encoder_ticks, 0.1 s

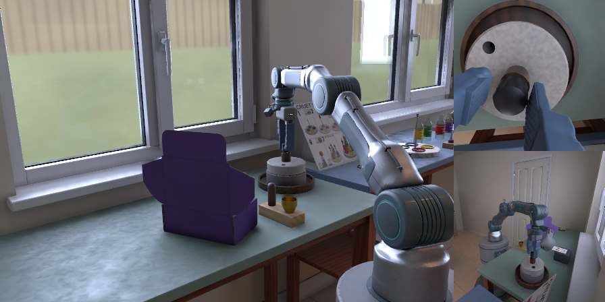R joints 7 52 40 0 88 90, 750 -84 152, 0 0 -100, 99 -11 0, 39. Torso joints 10. Base. Camera -608 656 516, 91 -34 -24, -36 -93 -3
2124,2637,2505,2048,3045,3071,39,10,0,0,2048

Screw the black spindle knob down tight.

2116,2631,2517,2049,3040,2741,39,10,0,0,2048
